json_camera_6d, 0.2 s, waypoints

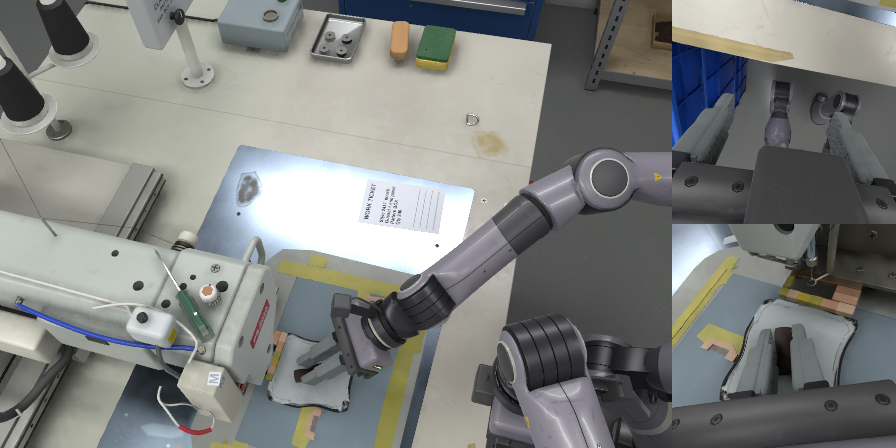R -37 213 950, -75 52 39, -27 -80 54, 18. L 196 227 748, 7 54 84, 28 -82 51, 94. Camera 936, -7 -54 -84
{"right": {"position": [-0.037, 0.213, 0.950], "rotation": [-0.598, -0.303, -0.742, -0.270, -0.796, 0.542], "gripper": 0.018}, "left": {"position": [0.196, 0.227, 0.748], "rotation": [-0.958, -0.201, 0.204, 0.279, -0.816, 0.505], "gripper": 0.094}}

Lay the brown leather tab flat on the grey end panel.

{"right": {"position": [-0.037, 0.213, 0.949], "rotation": [-0.599, -0.303, -0.741, -0.269, -0.796, 0.542], "gripper": 0.030}, "left": {"position": [0.196, 0.227, 0.748], "rotation": [-0.958, -0.201, 0.204, 0.279, -0.816, 0.505], "gripper": 0.094}}
